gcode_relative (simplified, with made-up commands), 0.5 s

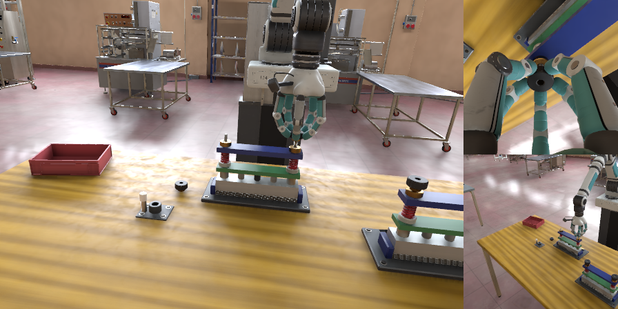R 605 27 190, 0 0 -100, -99 17 0, 28, tips 0 -22 146, 20 -7 147, 13 18 147, -13 18 147, -21 -7 146. Camera 1343 -81 411, -93 -6 -37, -8 100 4

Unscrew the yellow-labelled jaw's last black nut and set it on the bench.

G91 G1 X-7.0 Y22.8 Z19.7 A0.0 B0.0 C-5.7 S12.9
